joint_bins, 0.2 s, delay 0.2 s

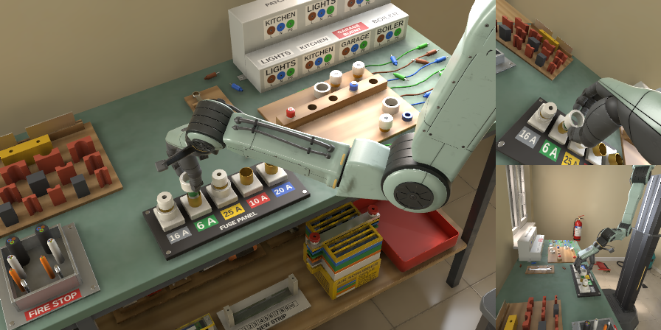R joints -42 7 92 -25 -72 45, 520 305 113, 0 0 -100, 100 -1 0, 36, tips 19 30 148, 30 86 150, 8 85 149, -14 52 68. Torso joints 832. Base. Camera -283 536 975, 64 -29 -71, -47 -88 -6

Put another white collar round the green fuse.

128 128 119 127 136 132 48 128 128 128 128 128 128 128 128 128 128 128 128 128 128 128 128
